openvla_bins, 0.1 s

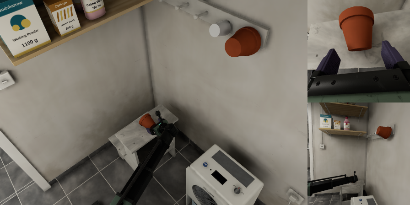R 5 149 1638, -53 -7 85, 73 -55 41, 93. Base. Camera 1878, -9 -67 -74

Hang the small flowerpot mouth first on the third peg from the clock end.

129 132 132 130 127 129 254 128 128 128
